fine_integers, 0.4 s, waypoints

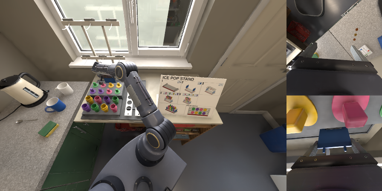R 727 -299 76, 35 -36 -87, 72 70 0, 99. L 343 464 322, 0 0 -100, 0 100 0, 110. Base. Head -45 53. Camera 26 -52 688, 43 -43 -80, -70 -71 0
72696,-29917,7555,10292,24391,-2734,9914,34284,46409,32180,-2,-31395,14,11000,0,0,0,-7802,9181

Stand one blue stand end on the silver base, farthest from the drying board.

72662,-29840,9059,10226,24414,-2737,8971,34307,46417,32164,-7,-31403,5,11000,12,16,0,-7620,9136
